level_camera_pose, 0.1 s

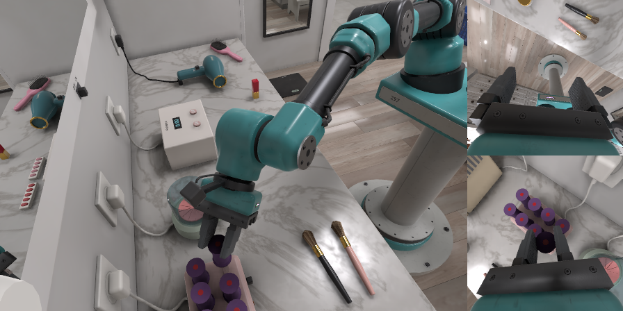R -63 438 208, -32 70 -64, -90 0 44, 31. L 320 260 171, 0 100 0, -52 0 85, 94. Camera 611, -6 73 68, 100 8 0
R484609302468570436410500544031 L580565293500600500448500585094

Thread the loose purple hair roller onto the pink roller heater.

R485613302468570436410500544023
